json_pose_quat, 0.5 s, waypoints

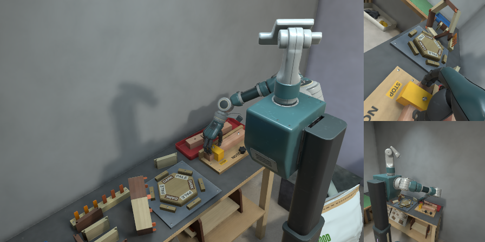R 474 -136 77, -3 -1 -100, -1 100 -1, 61, tips 15 10 124, 24 84 125, 6 88 126, -10 40 66, -22 39 60. Base. Camera -411 814 1186, 62 -52 -59, -67 -74 -5
{"arm": {"position": [0.474, -0.136, 0.077], "rotation": [0.016, 0.003, -1.000, 0.005], "gripper": 0.061, "thumb": [0.015, 0.010, 0.124], "index": [0.024, 0.084, 0.125], "middle": [0.006, 0.088, 0.126], "ring": [-0.010, 0.040, 0.066], "little": [-0.022, 0.039, 0.060]}, "base": [0.000, 0.000, 0.000]}

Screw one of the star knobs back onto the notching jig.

{"arm": {"position": [0.455, -0.172, 0.097], "rotation": [0.016, 0.010, -1.000, 0.007], "gripper": 0.059, "middle": [0.006, 0.084, 0.125], "little": [-0.021, 0.039, 0.060]}}
